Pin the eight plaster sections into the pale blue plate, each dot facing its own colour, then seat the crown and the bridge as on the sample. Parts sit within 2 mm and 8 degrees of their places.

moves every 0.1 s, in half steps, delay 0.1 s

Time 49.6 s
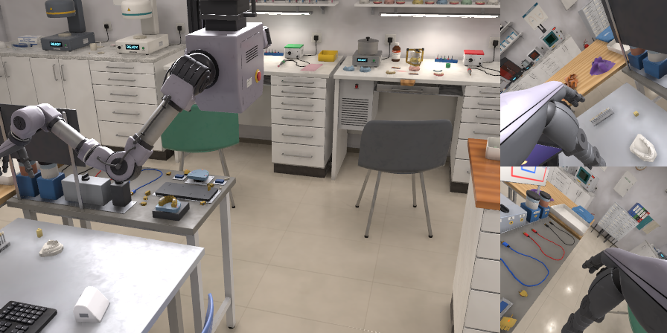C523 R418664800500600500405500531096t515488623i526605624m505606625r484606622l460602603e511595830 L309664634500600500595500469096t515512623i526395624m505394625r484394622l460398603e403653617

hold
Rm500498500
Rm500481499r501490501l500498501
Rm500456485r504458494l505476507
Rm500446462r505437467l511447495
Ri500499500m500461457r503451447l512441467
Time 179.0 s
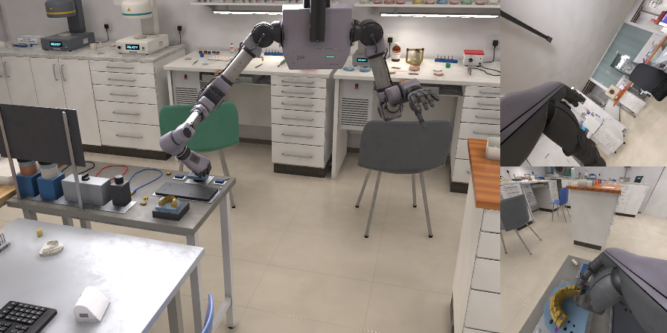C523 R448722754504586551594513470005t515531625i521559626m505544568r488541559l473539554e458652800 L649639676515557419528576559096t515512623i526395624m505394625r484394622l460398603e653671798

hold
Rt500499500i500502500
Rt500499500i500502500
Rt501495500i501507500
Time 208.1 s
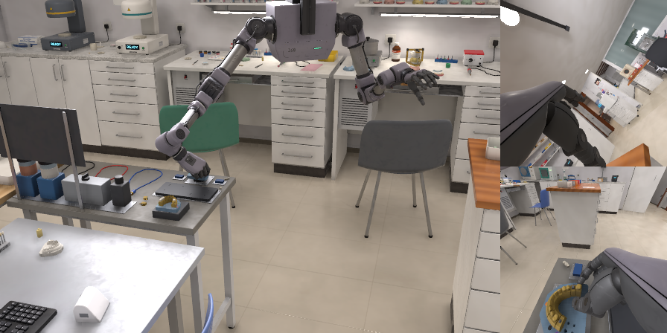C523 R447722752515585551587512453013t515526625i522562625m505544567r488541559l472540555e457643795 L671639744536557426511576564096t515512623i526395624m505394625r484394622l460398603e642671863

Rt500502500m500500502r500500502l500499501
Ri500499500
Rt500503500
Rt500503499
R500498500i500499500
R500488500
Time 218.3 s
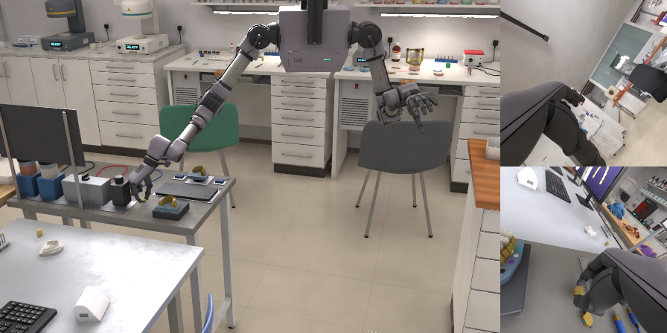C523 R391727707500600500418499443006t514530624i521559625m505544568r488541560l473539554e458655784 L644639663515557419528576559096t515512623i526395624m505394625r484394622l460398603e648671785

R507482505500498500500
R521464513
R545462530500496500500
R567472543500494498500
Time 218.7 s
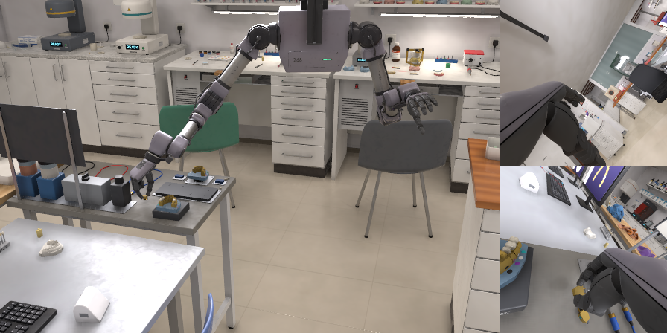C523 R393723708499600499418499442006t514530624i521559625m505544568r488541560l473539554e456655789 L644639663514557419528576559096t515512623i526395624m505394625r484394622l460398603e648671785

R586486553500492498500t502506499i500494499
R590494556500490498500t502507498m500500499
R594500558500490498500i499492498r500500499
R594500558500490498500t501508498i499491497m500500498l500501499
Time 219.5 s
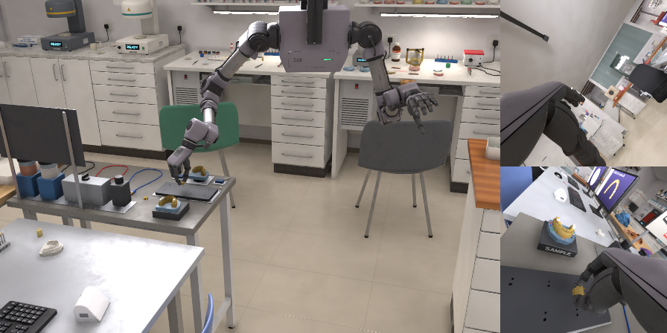C523 R430719730499600499426499432006t515531624i521558626m505545565r488542558l472539552e456650825 L644639663514557419528576559096t515512623i526395624m505394625r484394622l460398603e648671785

R594502558500490498500
R592502556500492498500
R590502556500492498500
R590504556500492498500
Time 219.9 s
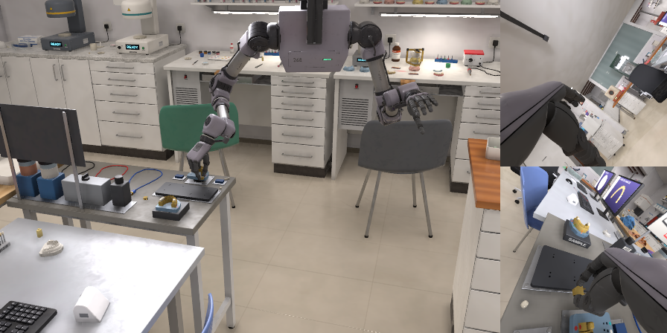C523 R449719742500600500431500428006t515531624i521558626m505544565r488542558l472539552e465651838 L644639663514557419528576559096t515512623i526395624m505394625r484394622l460398603e648671785

R575514548500492498500
R558524535
R536526521500496500500t501507499i499493498
R519524512t501505499i499495498m500500501l500500501
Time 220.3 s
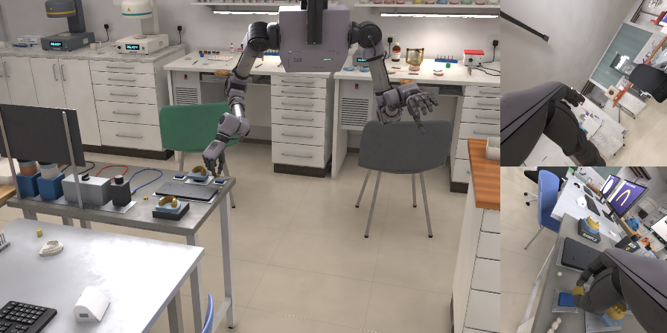C523 R463722751500600500434500425006t515531624i521558626m505544565r488542558l472539552e482654849 L644639663515557419528576559096t515512623i526395624m505394625r484394622l460398603e648671785

R505520505r500499501
R500516500500500498500m500500502r500499502l500499502
R500510498
Rt501504499i500496498
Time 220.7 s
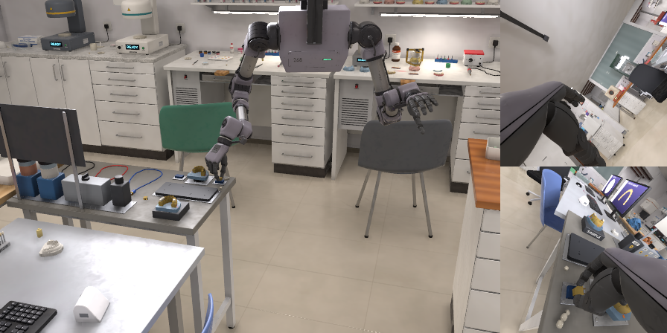C523 R464726752500600500435500424006t515530624i521559626m505544567r488541559l473539554e487655849 L644639663515557419528576559096t515512623i526395624m505394625r484394622l460398603e648671785

Rt500501500i500499500m500500499r500500499l500501499
Rt500499500i500501500
hold
Rt500499500i500501500
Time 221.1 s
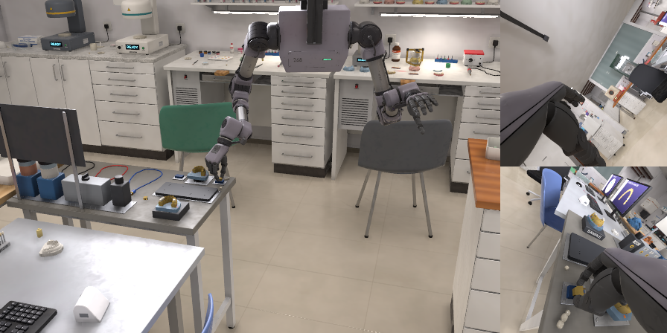C523 R464726752500600500435500424008t515529625i522560626m505544566r488541559l472539553e487656849 L644639663515557419528576559096t515512623i526395624m505394625r484394622l460398603e648671785

Rt500499500i500501500
Rt500497500i500503500
Rt500496500i500506500m500500502r500500502l500499502
Rt500498500m500499505r500499505l500499504
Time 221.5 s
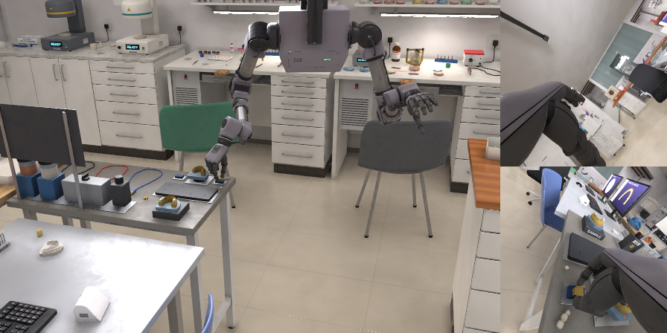C523 R464726752500600500435500424010t515528625i522561626m505544566r488541559l472540553e487656849 L644639663515557419528576559096t515512623i526395624m505394625r484394622l460398603e648671785

Rm500500506r500499505l500499504
Rm500500505r500499504l500499503
Rm500500503r500500503l500499502
Rt500501500
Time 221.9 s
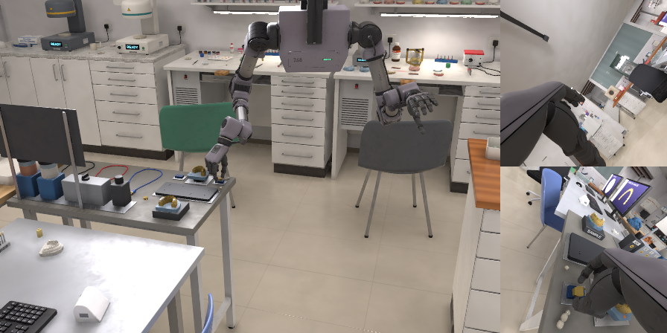C523 R464726752500600500435500424015t515525625i522567626m505544573r489540565l473538558e487656849 L644639663515557419528576559096t515512623i526395624m505394625r484394622l460398603e648671785

Rm500500501l500500501
hold
R500500500500500502500
R502500500503498508500
R504502500504496517500
R506502499507494527500
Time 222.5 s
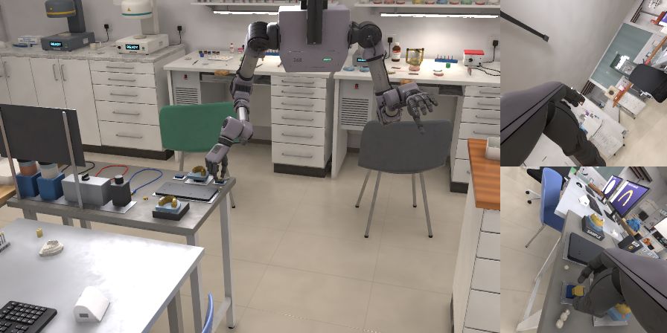C523 R464726752497600501435499424014t515526625i522567626m505543574r489540566l473538559e489656849 L644639663515557419528576559096t515512623i526395624m505394625r484394622l460398603e648671785

R506502499508494531500
R508502499510494535500
R506502499509494537500
R508502499509492537500
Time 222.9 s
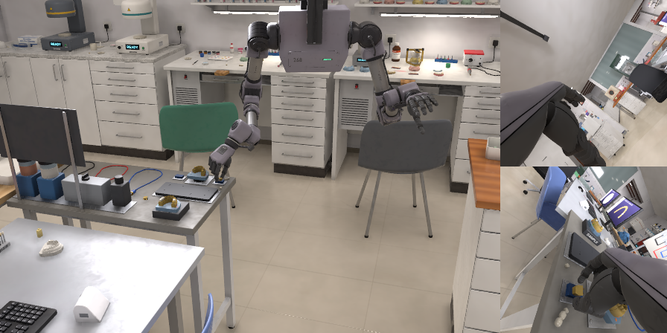C523 R465726752474596506440489421014t515526625i522567626m505543574r489540566l473538559e501660847 L644639663515557419528576559096t515512623i526395624m505394625r484394622l460398603e648671785

R508502499509492537500
R508504499509492537500
R506506499510494535500
R506504499510492535500
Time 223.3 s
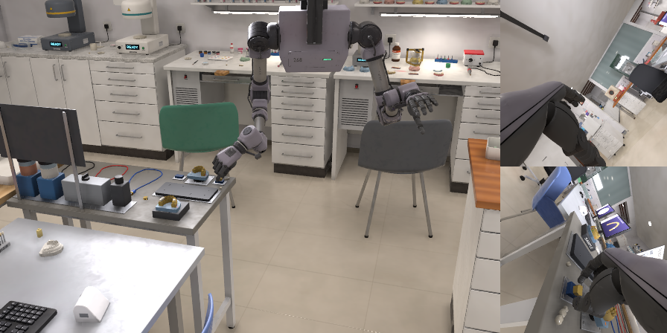C523 R465726752452587510447481417014t515526625i522567626m505543574r489540566l473538559e511663844 L644639663515557419528576559096t515512623i526395624m505394625r484394622l460398603e648671785

R506504499509492537500
R506506501510492535500
R506506501510494535500
R504506500509492537500
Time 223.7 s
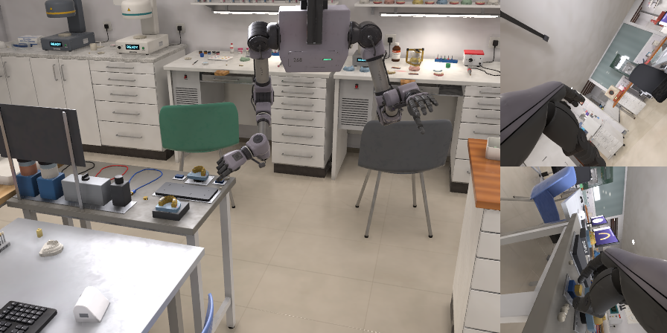C523 R466727752428569513459474413014t515526625i522567626m505543574r489540566l473538559e515665841 L644639663515557419528576559096t515512623i526395624m505394625r484394622l460398603e648671785

R504506499509492537500
R504508500510492535500
R504506500508494533500
R504506500507494527500
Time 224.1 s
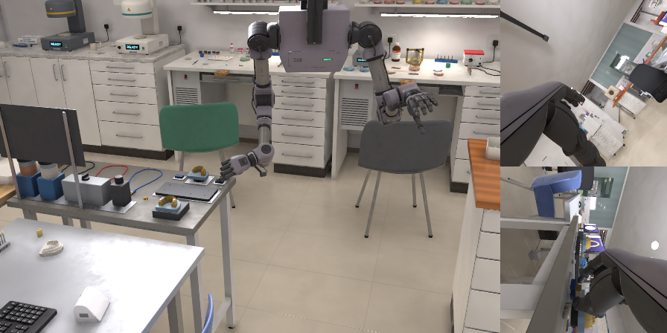C523 R466727752414549513470471409014t515526625i522567626m505543574r489540566l473538559e515667837 L644639663515557419528576559096t515512623i526395624m505394625r484394622l460398603e648671785

R502504500507496521500
R500502500504498513500
hold
hold
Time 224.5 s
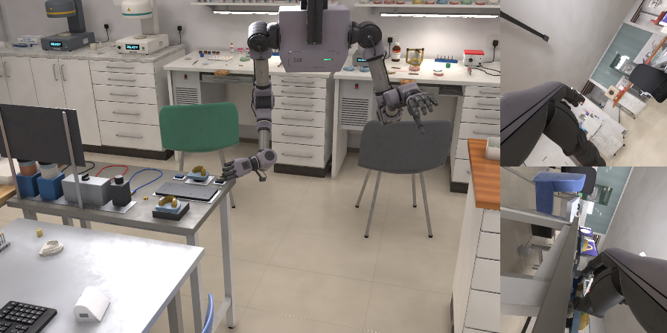C523 R466727752407535512477471407014t515526625i522567626m505543574r489540566l473538559e515668834 L644639663515557419528576559096t515512623i526395624m505394625r484394622l460398603e648671785

hold
Rt501505500i500496500
Rt500506500i499494500
Rt500506500i499494500
Rt500505500i499494500
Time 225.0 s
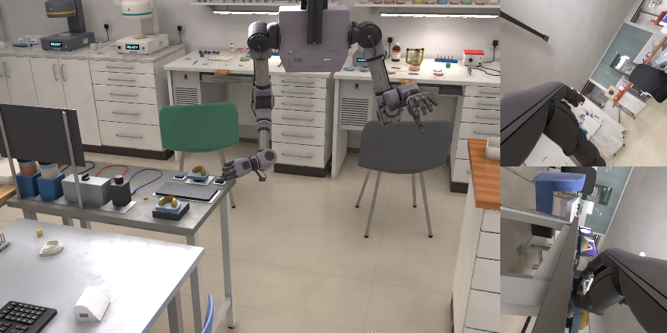C523 R466727752407534512477470407007t515531625i522562626m505543574r489540566l473538559e515668834 L644639663515557419528576559096t515512623i526395624m505394625r484394622l460398603e648671785

Rt500501500i499494500
Rt501504498i500495498
Rt501506498i500494497m500500497r500500497l500500498
Rt501510498i499493498
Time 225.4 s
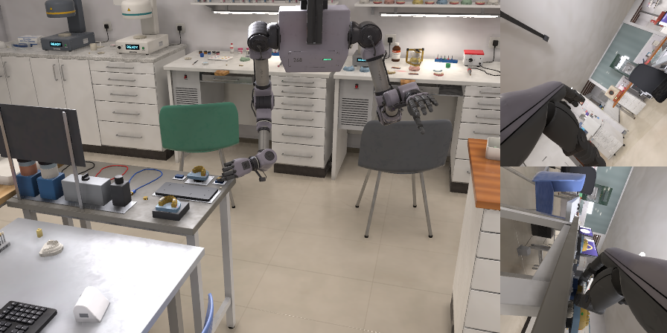C523 R466727752407534512477470407005t515531625i521559627m505543574r489540566l473538559e515668834 L644639663515557419528576559096t515512623i526395624m505394625r484394622l460398603e648671785

R500498500i499493498m500500497r500500497l500500497
R500490500i499492498m500500497r500500497
R500484500t502506499m500500497l500500498
R500482500i499493498r500501498l500501498
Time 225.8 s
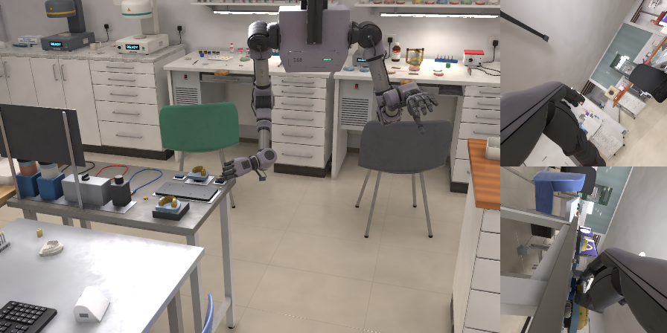C523 R466726752407534512477470407003t514533625i522560626m505544569r489540561l473538556e515668834 L644639663515557419528576559096t515512623i526395624m505394625r484394622l460398603e648671785

R500486500l500501499
R500492500
hold
hold
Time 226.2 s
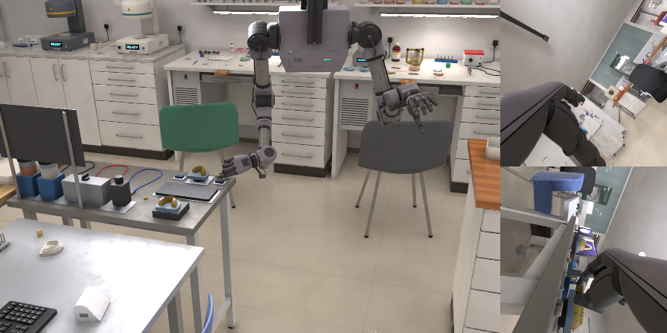C523 R466724752407535512477471407004t514533625i522559626m505544568r488541560l473539555e515667836 L644639663515557419528576559096t515512623i526395624m505394625r484394622l460398603e648671785

R498488500494504497500
R496478501489510495500
R494472501481516492500
R492472501477522489500
R490472501473524487500
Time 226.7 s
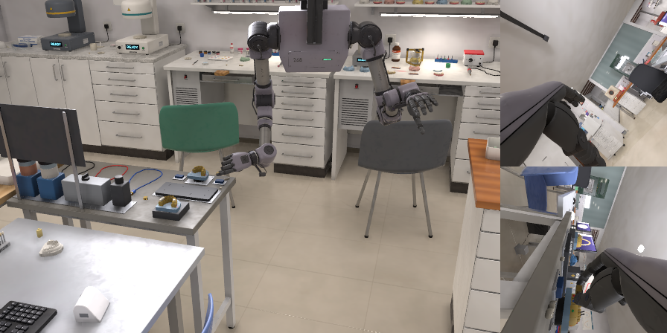C523 R466720752409539515470465411004t514533625i522559626m505544568r488541560l473539555e516667836 L644639663515557419528576559096t515512623i526395624m505394625r484394622l460398603e648671785

R488472500471526486500
R488472500471526486500
R486474500473526487500
R485478504473524487500
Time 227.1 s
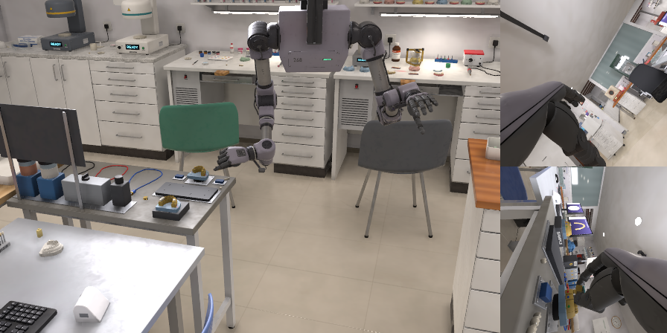C523 R463715753417552521451452427004t514533625i522559626m505544568r488541560l473539555e518667834 L644639663515557419528576559096t515512623i526395624m505394625r484394622l460398603e648671785

R483480506473524487500
R481482506473526487500
R479484503471526486500
R477486505471526486500
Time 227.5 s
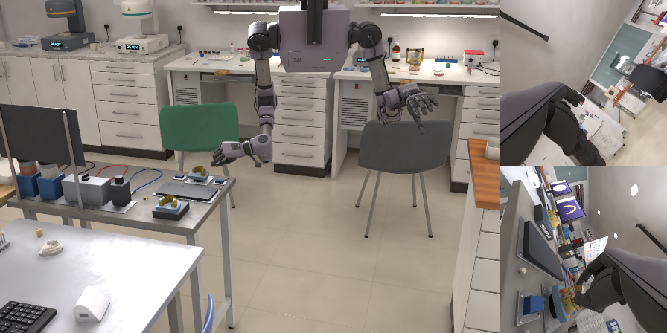C523 R460712754427564524435446446004t514533625i522559626m505544568r488541560l473539555e518668833 L644639663515557419528576559096t515512623i526395624m505394625r484394622l460398603e648671785

R475488507471526486500
R475492507474526485500
R477496505474524485500
R477496507473526487500
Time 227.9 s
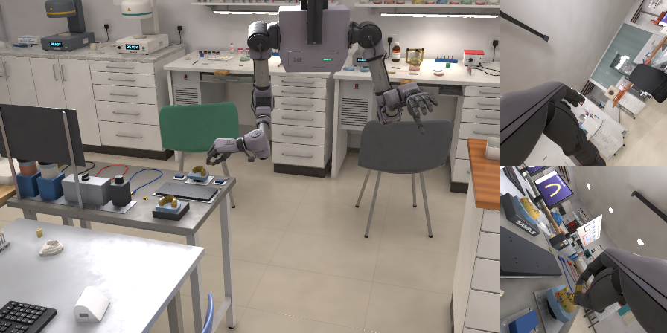C523 R456710755439576522422445471004t514533625i522559626m505544568r488541560l473539555e514669831 L644639663514557419528576559096t515512623i526395624m505394625r484394622l460398603e648671785

R477496507471526486500
R477496507471526486500
R477498507473524487500
R475500509473526487500
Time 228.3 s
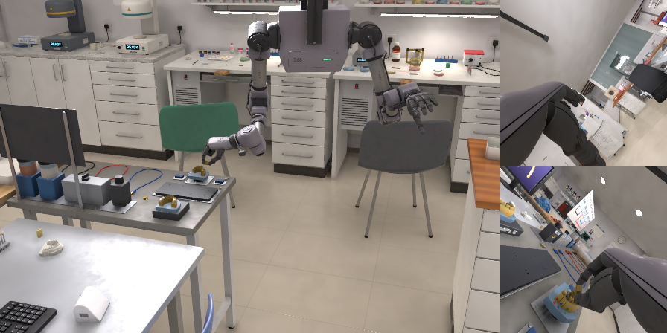C523 R452710756449585516414450493004t514533625i522559626m505544568r488541560l473539555e508670830 L644639663514557419528576559096t515512623i526395624m505394625r484394622l460398603e648671785

R475498509474526485500
R475498509474526485500
R477498509473524487500
R477500509473526487500
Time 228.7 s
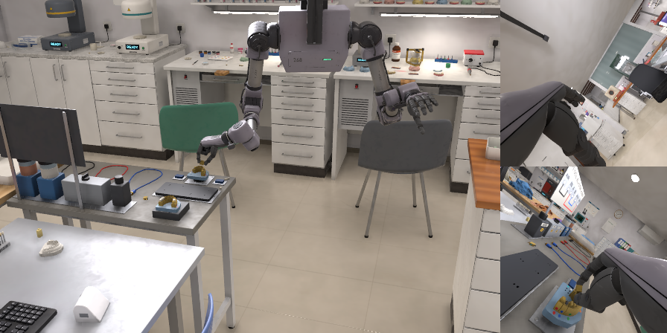C523 R447710758462592506410462521004t514533625i522559626m505544568r488541560l473539555e500669830 L644639663514557419528576559096t515512623i526395624m505394625r484394622l460398603e648671785

R477502509473526487500
R475502509473524487500
R474504511474524485500
R475508509474526485500
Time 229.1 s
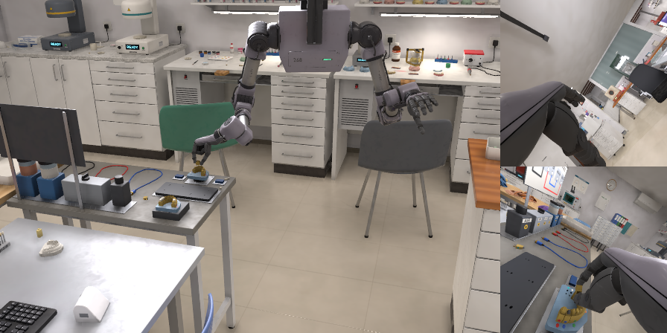C523 R443710759471596493413477543004t514533625i522559626m505544568r488541560l473539555e489666832 L644639663514557419528576559096t515512623i526395624m505394625r484394622l460398603e648671785

R477510507474526485500
R479516509473524487500t502508498i500492498
R481518510473522487500t502509497i499492497m500500499
R487520506479520489500i499491497r500500499l500500499
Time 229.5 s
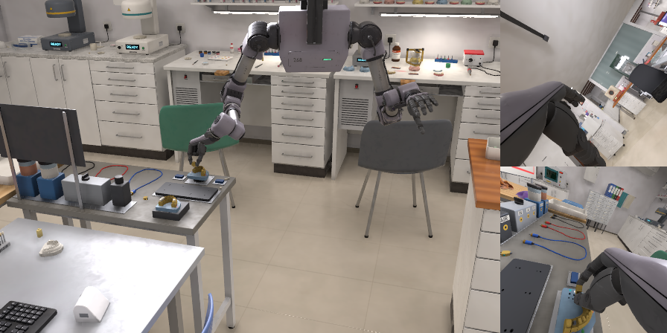C523 R438713760479595479421496561004t514533625i522559626m505544568r488541560l473539555e477659836 L644639663514557419528576559096t515512623i526395624m505394625r484394622l460398603e648671785

R491518505483516490500t502510497i499490496m500501498l500501498
R498522502t501508498i499491497r500501498
R500522502t502508498i500492497r500500499
R502516498t502506499i499493498m500500501r500500501l500500501
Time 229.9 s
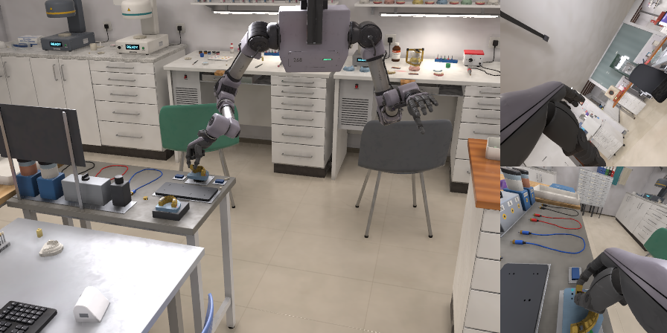C523 R436717761482594469428509569004t514533625i521559626m505544566r488542559l472539553e471655838 L644639663514557419528576559096t515512623i526395624m505394625r484394622l460398603e648671785

Rl500499501
Rt502507498l500499501
hold
hold
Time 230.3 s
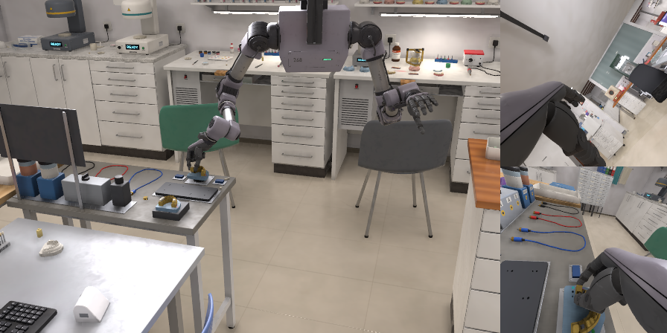C523 R436719761482594470428509569004t515532625i521559626m505544567r488542560l473539554e472656837 L644639663515557419528576559096t515512623i526395624m505394625r484394622l460398603e648671785

R500500502500504498500
R502502502500506498500
R502506502500506498500
R502508500
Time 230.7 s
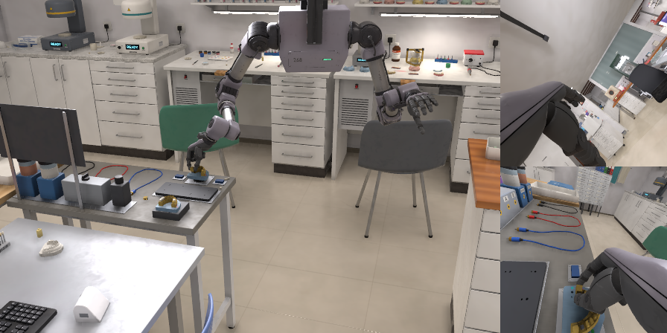C523 R436719761482594470429509570004t515533625i522559626m505544567r488542560l473539554e472656837 L644639663515557419528576559096t515512623i526395624m505394625r484394622l460398603e648671785

R500504500
hold
hold
R500502500
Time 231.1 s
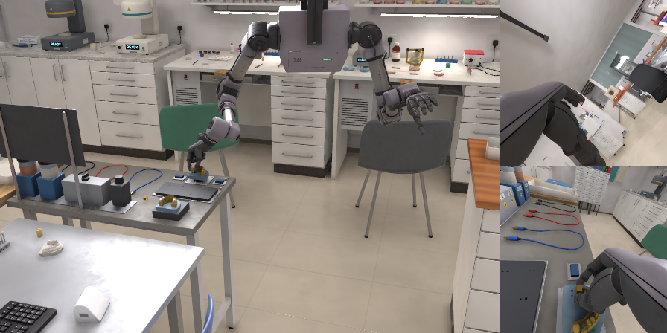C523 R436720761482594470430509571004t515533625i522559626m505544567r488542560l473539554e473657836 L644639663515557419528576559096t515512623i526395624m505394625r484394622l460398603e648671785

R500506500
R500508500
R500508500
R500506502
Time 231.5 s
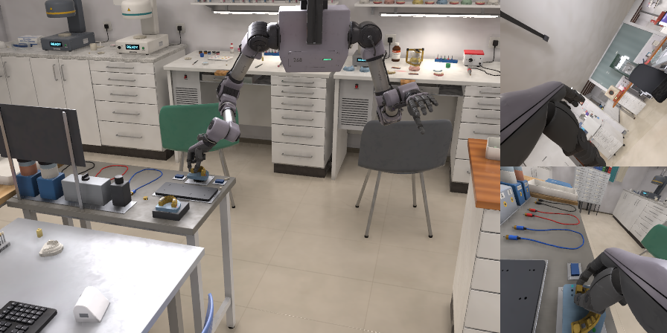C523 R436721761482594470430509571004t515533625i522559626m505544567r488542560l473539554e473657836 L644639663515557419528576559096t515512623i526395624m505394625r484394622l460398603e648671785

R500506502
hold
hold
R500500500
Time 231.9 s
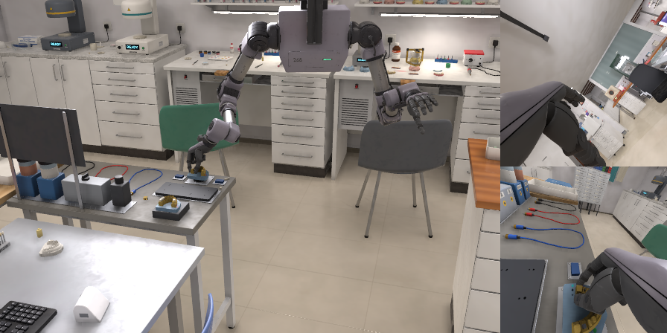C523 R436722761482594470430509571005t515532625i521559626m505544567r488542560l473539554e474658836 L644639663515557419528576559096t515512623i526395624m505394625r484394622l460398603e648671785

hold
hold
hold
Rt501506499i499495498m500499501l500500501
Rt501503499i500498499m500500501
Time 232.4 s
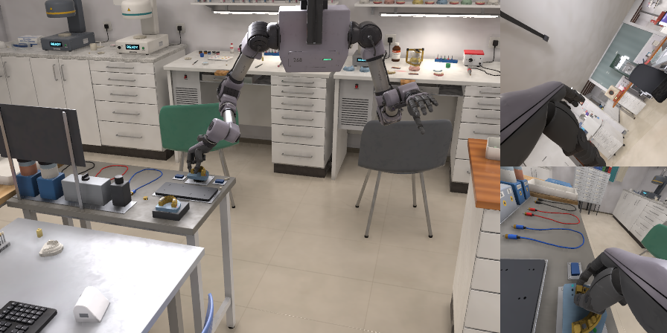C523 R436721761482594470430509571005t515532625i521559626m505544567r488542560l473539554e474658836 L644639663515557419528576559096t515512623i526395624m505394625r484394622l460398603e648671785

Rt500499500i500501500m500501500l500500499
Rm500501499l500500499
Ri500501500
Rt500499500i500501500
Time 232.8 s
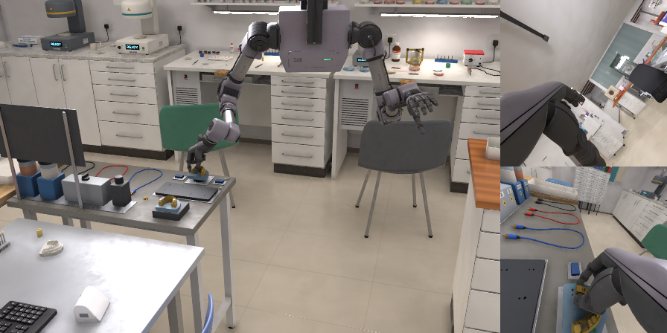C523 R436722761482594470430509571007t514531625i522560626m505545568r488542560l473539554e474657836 L644639663515557419528576559096t515512623i526395624m505394625r484394622l460398603e648671785

Rt500498500i500503500
Rt501494500i501508500m500499502r500500501l500500501
Rt501496500i501508500m500499504r500499504l500499503
Rt500499500m500499505r500499505l500499504
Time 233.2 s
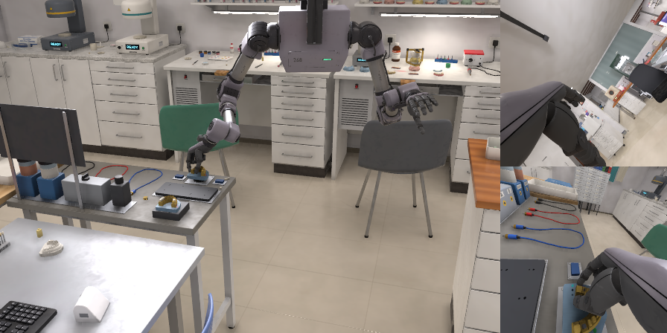C523 R436721761482594470430509571011t514528625i522563626m505545567r488542560l473539554e474657836 L644639663515557419528576559096t515512623i526395624m505394625r484394622l460398603e648671785

Ri500500499m500500504r500499504l500499504
Ri500498500m500500503
Ri500498500r500500501
Rm500500501r500500501
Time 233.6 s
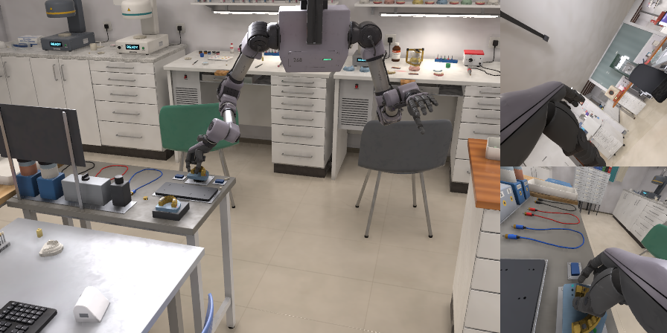C523 R436722761482594470430509571014t515526625i522567625m505544573r489540565l473537559e474657836 L644639663515557419528576559096t515512623i526395624m505394625r484394622l460398603e648671785

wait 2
R500490500
R500480500
R500468502
R500464500
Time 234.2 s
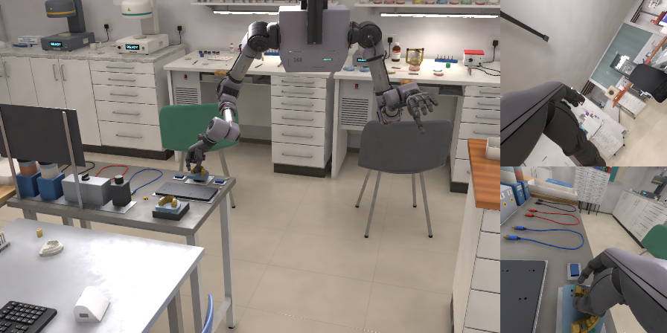C523 R436720761482594470430509571013t515527625i522566626m505544574r489540566l473537559e472657837 L644639663515557419528576559096t515512623i526395624m505394625r484394622l460398603e648671785

R500472500
hold
hold
hold
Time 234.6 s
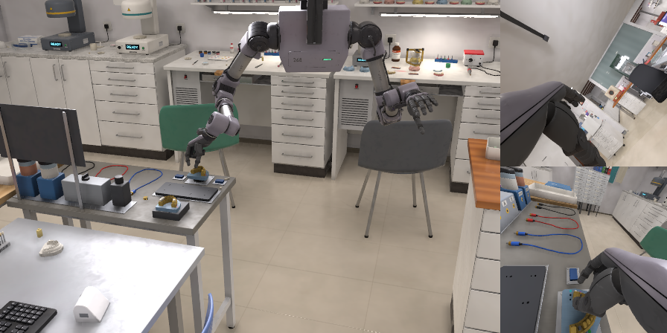C523 R436714762482594470430509571013t515527625i522566626m505544574r489540566l473537559e469654837 L644639663515557419528576559096t515512623i526395624m505394625r484394622l460398603e648671785

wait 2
B500498500
B501491500
B503479500
B505465501
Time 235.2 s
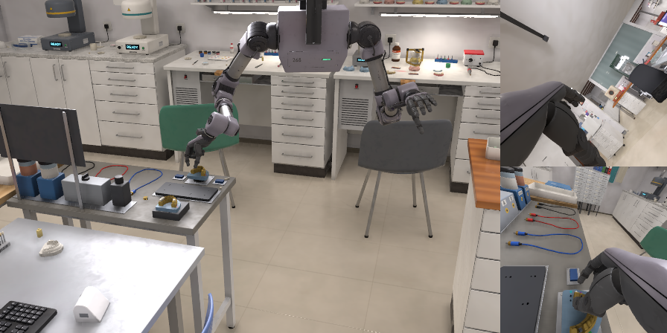C523 R436715762482594470430509571013t515527625i522566626m505544574r489540566l473537559e468654837 L643639663515557419528576559096t515512623i526395624m505394625r484394622l460398603e647671785

B506453501
B507444501
B508438500
B509435501
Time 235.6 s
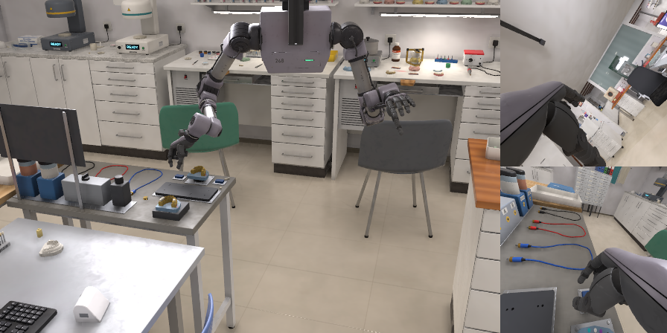C523 R414715760482594470430509571013t515527625i522566626m505544574r489540566l473537559e450654836 L622639661515557419528576559096t515512623i526395624m505394625r484394622l460398603e629671784

B509434501
B509435501
B508440500
B507446501
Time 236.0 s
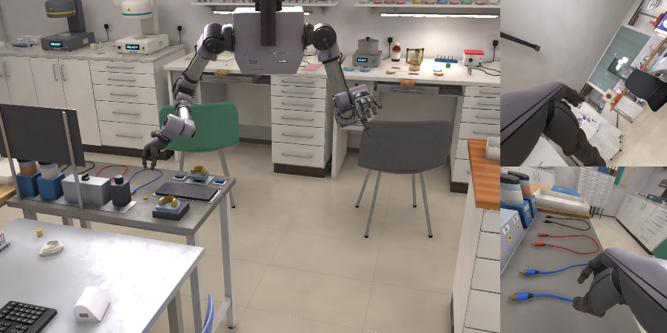C523 R387714757482594470430509571013t515527625i522566626m505544574r489540566l473537559e423654833 L595639659515557419528576559096t515512623i526395624m505394625r484394622l460398603e602671781

B505456501
B504469501
B502482500
hold
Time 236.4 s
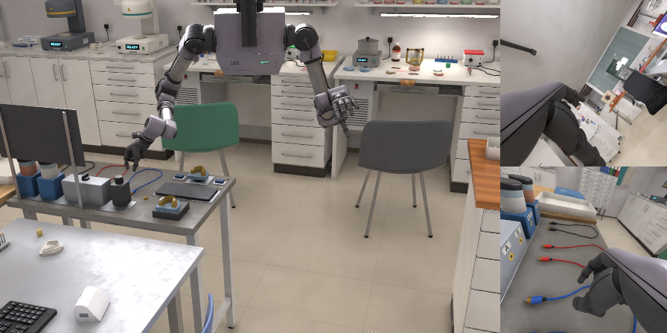C523 R371714756483594470430509571013t515527625i522566626m505544574r489540566l473537559e403654832 L580639658515557419528576559096t515512623i526395624m505394625r484394622l460398603e583671780

hold
hold
hold
hold
